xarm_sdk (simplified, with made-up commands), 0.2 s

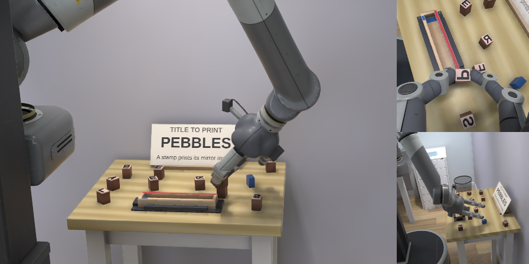R 453 -323 76, 29 58 -76, 91 -40 4, 20, tips 0 -23 176, 30 126 155, 0 20 179, -30 126 155. Camera -920 -499 587, 95 16 -29, 16 -99 -3
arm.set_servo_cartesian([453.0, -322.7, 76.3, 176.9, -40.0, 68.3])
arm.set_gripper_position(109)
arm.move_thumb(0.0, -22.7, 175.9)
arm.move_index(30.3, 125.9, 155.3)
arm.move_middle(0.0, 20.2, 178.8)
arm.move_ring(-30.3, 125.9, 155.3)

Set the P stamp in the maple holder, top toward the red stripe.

arm.set_servo_cartesian([446.2, -306.0, 72.5, 176.9, -40.0, 81.3])
arm.set_gripper_position(25)
arm.move_thumb(0.0, -16.3, 174.4)
arm.move_index(30.3, 126.0, 155.2)
arm.move_middle(0.0, 9.6, 175.4)
arm.move_ring(-30.3, 126.0, 155.2)
